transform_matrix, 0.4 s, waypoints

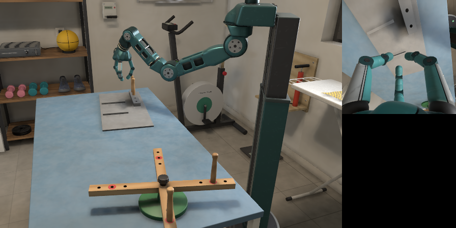R 651 -78 190, 0 0 -100, -88 48 0, 32, tips 0 -24 152, 21 12 153, -21 12 152. Base. Camera 133 1463 673, 15 -91 -40, -99 -17 2
matrix: -0.478 -0.878 -0.003 0.651 -0.878 0.478 0.001 -0.078 0.000 0.003 -1.000 0.190; gripper: 0.032; thumb: 0.000 -0.024 0.152; index: 0.021 0.012 0.153; middle: -0.021 0.012 0.152
base: 0.000 0.000 0.000

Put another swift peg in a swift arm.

matrix: -0.633 -0.774 0.007 0.647 -0.774 0.633 -0.001 -0.243 -0.004 -0.006 -1.000 0.169
